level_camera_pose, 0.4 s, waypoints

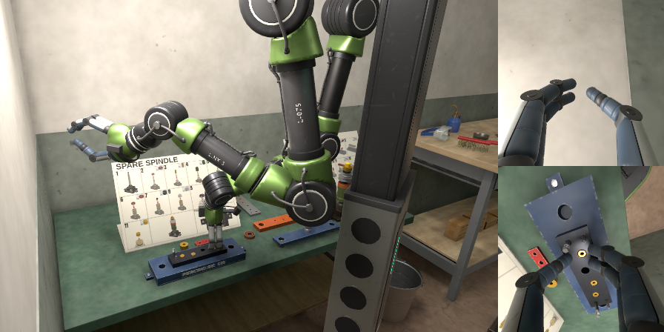R -87 647 956, -1 100 -2, 25 -2 -97, 22, tips 0 -22 146, 12 18 146, -12 17 146. L -386 253 788, -97 -5 24, -4 100 1, 15, tips 0 16 145, 12 -15 146, -12 -16 146. Base. Camera 1489, 2 37 93, 100 -4 0
R478662489499600498525498403022t500500500i500500500m500500500 L403563447403495524496600501015t500500500i500500500m500500500 B500500500

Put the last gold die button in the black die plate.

R479649496500600498520498402027t500499500i500503500m500504500
